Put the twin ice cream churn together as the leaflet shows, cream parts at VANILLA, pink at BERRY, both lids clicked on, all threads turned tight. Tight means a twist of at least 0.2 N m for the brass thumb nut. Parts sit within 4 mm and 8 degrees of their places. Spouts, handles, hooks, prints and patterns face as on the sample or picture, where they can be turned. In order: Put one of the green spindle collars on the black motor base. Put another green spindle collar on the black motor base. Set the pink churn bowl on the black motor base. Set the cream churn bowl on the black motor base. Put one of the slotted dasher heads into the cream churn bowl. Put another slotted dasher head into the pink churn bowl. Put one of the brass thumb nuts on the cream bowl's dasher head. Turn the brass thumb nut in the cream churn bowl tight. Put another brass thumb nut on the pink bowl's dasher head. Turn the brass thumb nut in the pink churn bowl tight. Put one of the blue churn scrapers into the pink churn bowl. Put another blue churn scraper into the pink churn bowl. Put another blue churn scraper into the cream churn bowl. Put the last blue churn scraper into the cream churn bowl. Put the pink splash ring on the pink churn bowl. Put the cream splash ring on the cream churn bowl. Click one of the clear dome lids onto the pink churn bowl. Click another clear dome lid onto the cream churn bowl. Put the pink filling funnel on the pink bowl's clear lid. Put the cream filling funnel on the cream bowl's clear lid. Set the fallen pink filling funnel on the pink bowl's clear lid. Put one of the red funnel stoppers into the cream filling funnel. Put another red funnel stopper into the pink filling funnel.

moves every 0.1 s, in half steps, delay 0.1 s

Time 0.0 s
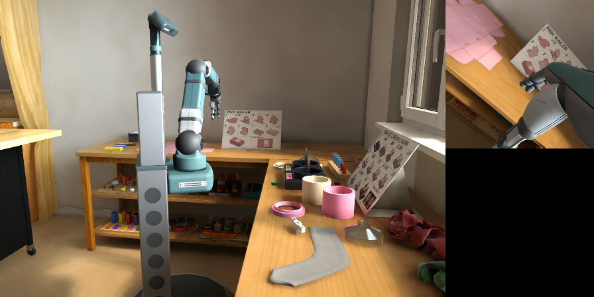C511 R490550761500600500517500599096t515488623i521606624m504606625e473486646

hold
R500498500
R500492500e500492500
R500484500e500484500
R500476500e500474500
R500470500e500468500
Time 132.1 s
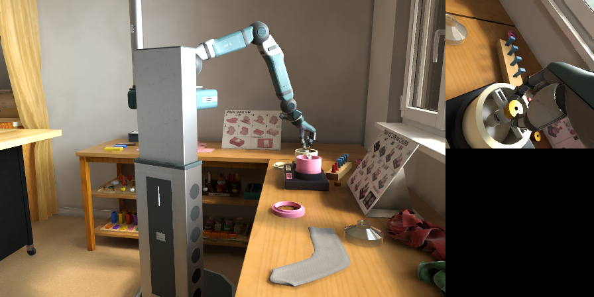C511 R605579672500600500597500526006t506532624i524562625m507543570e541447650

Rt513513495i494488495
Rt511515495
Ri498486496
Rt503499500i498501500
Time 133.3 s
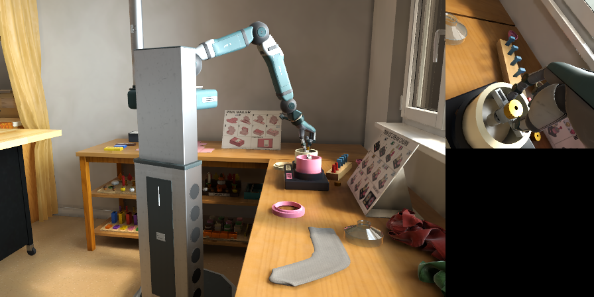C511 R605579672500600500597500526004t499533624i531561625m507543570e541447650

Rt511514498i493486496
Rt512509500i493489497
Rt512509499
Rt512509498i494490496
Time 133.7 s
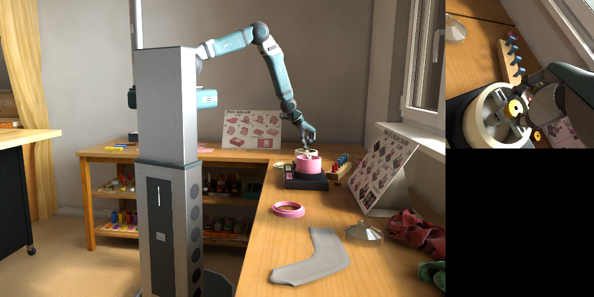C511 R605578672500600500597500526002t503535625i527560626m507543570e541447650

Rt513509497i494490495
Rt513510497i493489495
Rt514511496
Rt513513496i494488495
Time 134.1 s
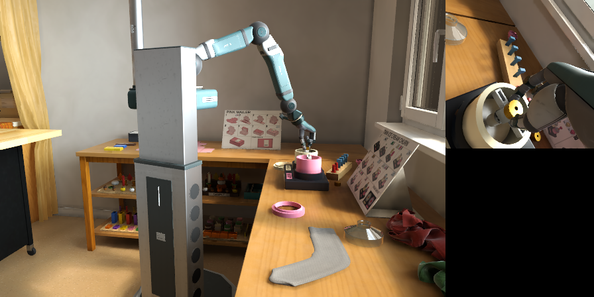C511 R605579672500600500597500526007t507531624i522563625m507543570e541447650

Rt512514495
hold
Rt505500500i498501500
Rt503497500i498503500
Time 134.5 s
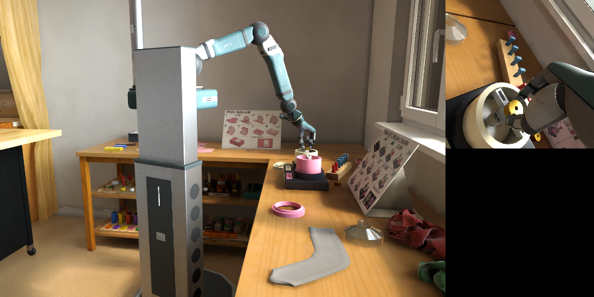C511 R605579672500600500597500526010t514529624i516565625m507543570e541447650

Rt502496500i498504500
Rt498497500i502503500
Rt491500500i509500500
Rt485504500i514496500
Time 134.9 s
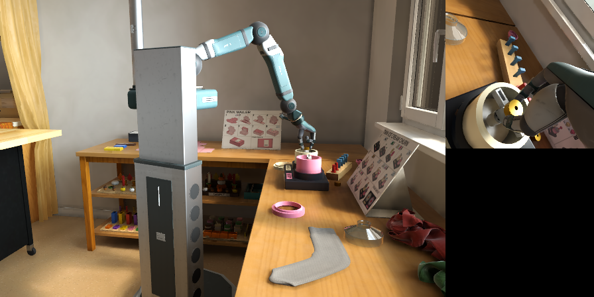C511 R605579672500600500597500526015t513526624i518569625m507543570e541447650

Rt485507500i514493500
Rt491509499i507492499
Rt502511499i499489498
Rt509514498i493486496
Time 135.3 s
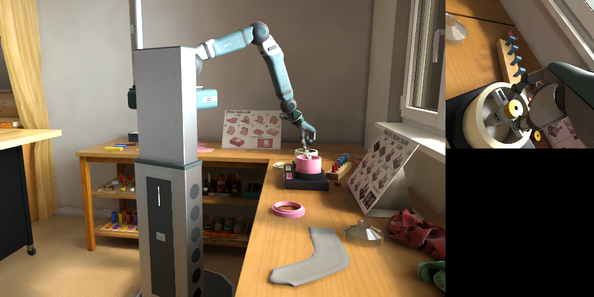C511 R605579672500600500597500526002t500535624i530560625m507543570e541447650

Rt511513498i493487496
Rt512508499i494490497
hold
Rt513508498i494490496
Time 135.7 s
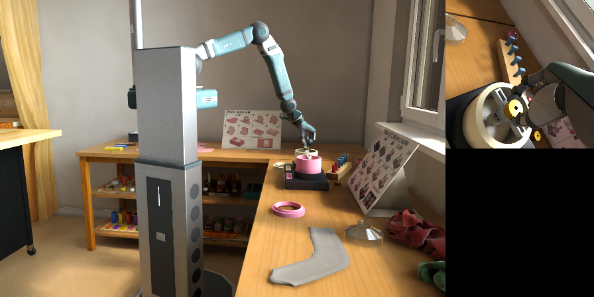C511 R605578672500600500597500526001t503535624i528559625m507543570e541447650

Rt513509497i493490495
Rt514510496i493490495
Rt514511496i493489495
Rt514513496i494488496
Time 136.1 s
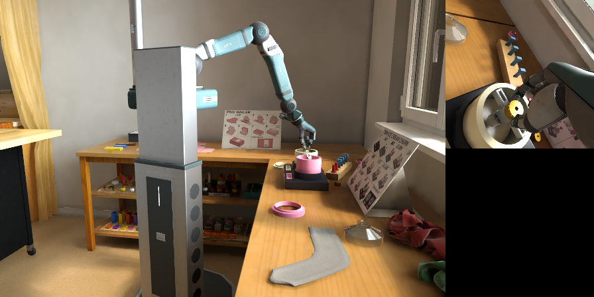C511 R605579672500600500597500526006t506532624i521562625m507543570e541447651

Rt513514496
R500500497500500500500t512515496
Rt508497500i498503500
Rt507495500i498505500
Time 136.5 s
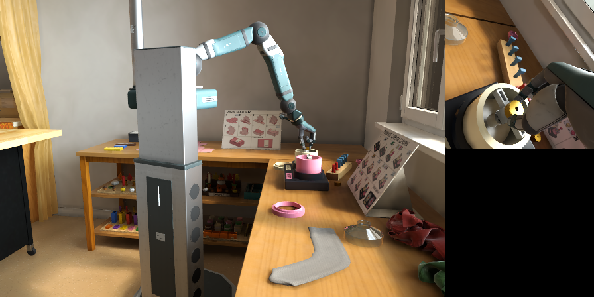C511 R605579672500600500596500526009t511529624i516564625m507543570e541447651

Rt504495500i500505500
Rt495498500i506502500
Rt487503500i512498500
Rt484507500i515493500
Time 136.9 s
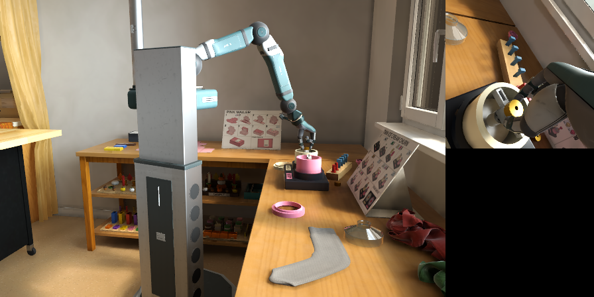C511 R605579672500600500597500526015t510526624i521568626m507543570e541447650

Rt488509499i510492499
Rt498510499i503490498
Rt507513499i495488497
Rt511514498i492486496
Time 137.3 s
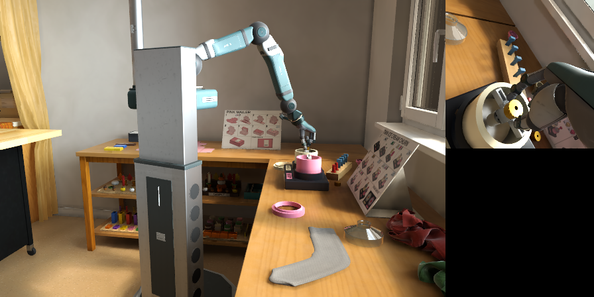C511 R605579672500600500597500526000t501536624i530558624m507543570e541447650

Rt512508499i494490497
Ri494491497
Rt513508499i494491496
Rt513509498i493491496
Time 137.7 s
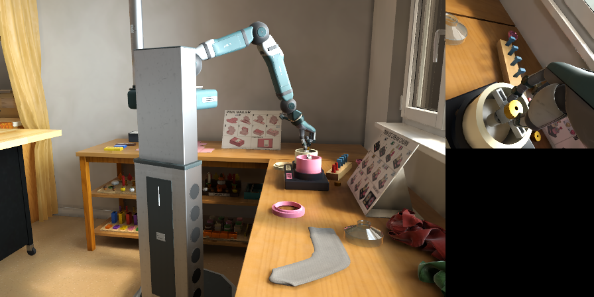C511 R605579672500600500596500526001t502535624i527559625m507543570e541447651

Rt515509497
Rt516510497i494490496
Rt517511497i494489496
Rt517512497
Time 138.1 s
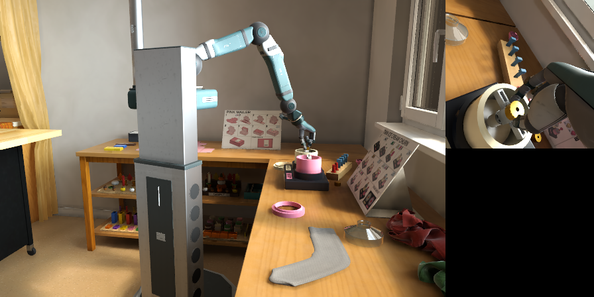C511 R605579673500600500596500527005t502532623i521561625m507543570e541447651

hold
R501500490t514511497i499490496
Rt514503500i498498499
Rt514495501i497506500
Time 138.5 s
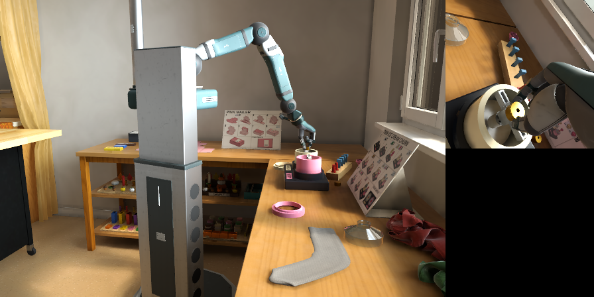C511 R605579673500600500596500527008t503530623i518562625m507543570e541447651

Rt513495501i496507500
Ri498504500
R500500500t501498500i500502500
R500498500t499499500
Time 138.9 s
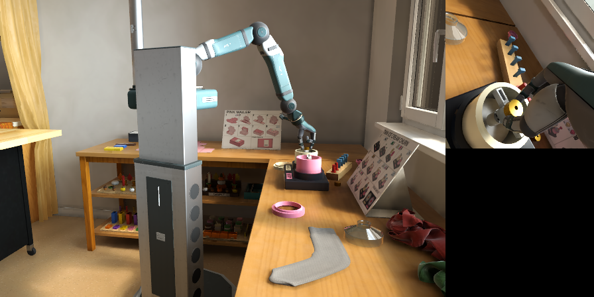C511 R605579672500600500597500526016t516525624i515569625m507543570e541447650

Rt499500500
Rm500500501
Rt500499500m500500502
hold
Rt500504500i500496500m499500503
Rt500504500
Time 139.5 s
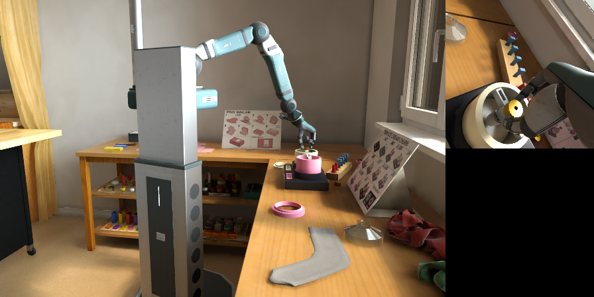C511 R605579672500600500597500526016t515525624i515569625m507543572e541447650

Ri500496500
Rt500503500i500496500
Rt500499500i500499500
Rt502518495i503482494m500500499
Rt504534485i506466484m501500497
Rt505543477i508458475
R500500500501502501500m500500497
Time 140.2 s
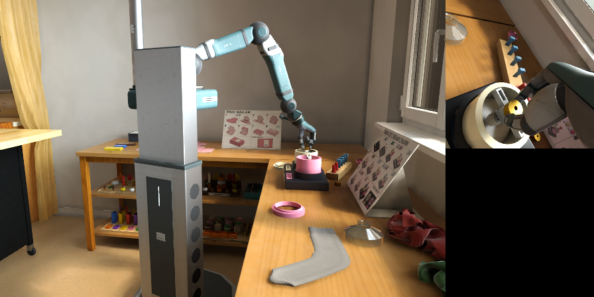C511 R605579672500600500597500526008t516530624i516564625m506543572e541447650

R501502496507512501500t505542477i508458475m500500497
R502502491514522502500m500500497
R502502491519526503500m500500497
R502504491520528502500
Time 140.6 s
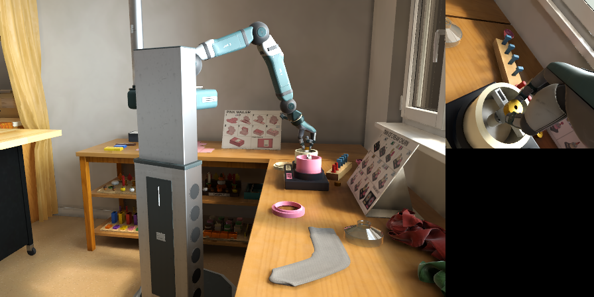C511 R605579671499600507599500516007t515531623i516564625m507543569e541447650

R501504490520528502500m500500497
R501504490518526500500
R501504490518526500500
R499504489520526499500t510541478m500501498
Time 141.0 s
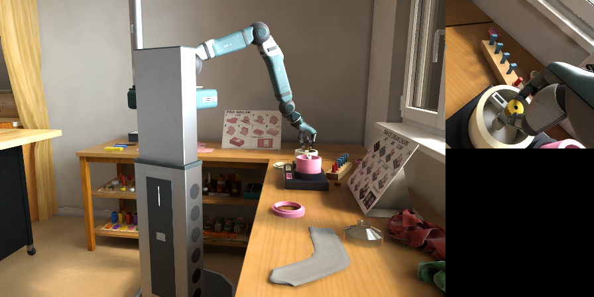C511 R605579672501598521600500497007t511532623i517564625m507543565e542447649

R499506489518524498500
R499506489518522498500t513541478i507458475m500501498
R499506489520522496500
R499506489520522496500
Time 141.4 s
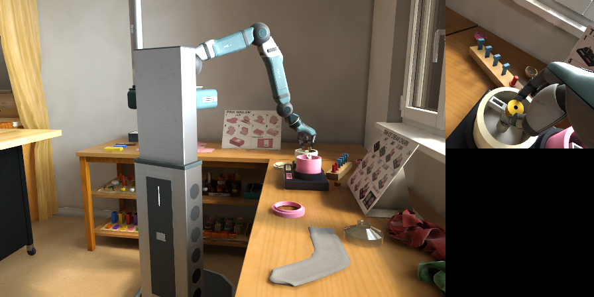C511 R605579671507594534598500481007t509532623i517564625m507544563e542448648

R498508490518520495500
R497508489518518495500t516541477
R498508490
hold
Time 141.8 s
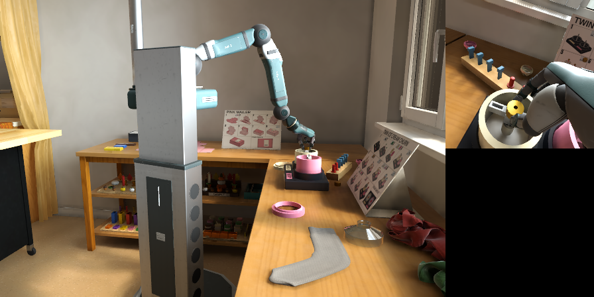C511 R605579671515589544595500469006t508533622i517564625m507544563e543450648

Rt518540478
hold
Rt520540478
Rt522539478
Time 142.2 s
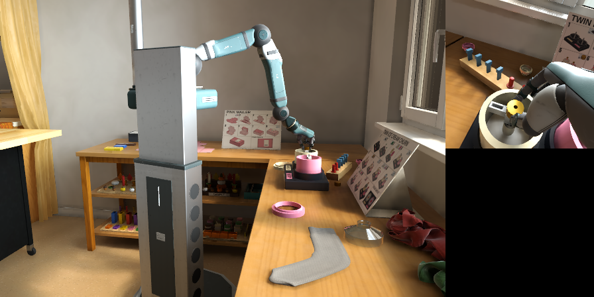C511 R605579671515589544595500469006t509533622i517564625m507544563e543450648

Rt523539478
Rt522540477
hold
hold
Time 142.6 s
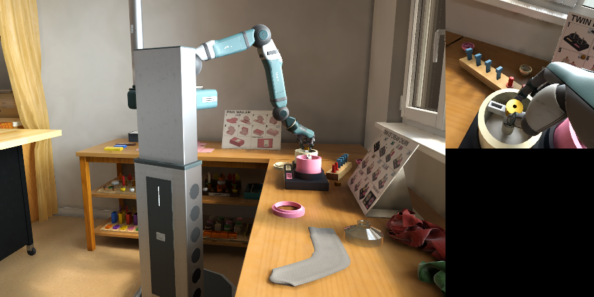C511 R604579671515589544595500469007t513532623i517565625m507544563e543450648

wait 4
Rt511531486i503468485
Rt503509497i500490497
Rt500499500i500501500
Rt500497500i499503500
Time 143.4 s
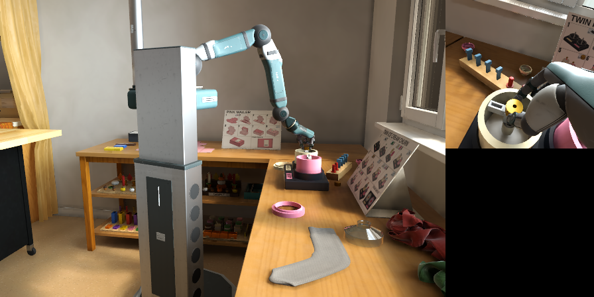C511 R604579671515588544595499469009t512531623i518565625m507544563e543450648

Rt502494500i500505500m500500501
Rt502485501i499513500m500499505
Rt503485501i498512500m500498507
R500498497t501491501i498505500m500499507
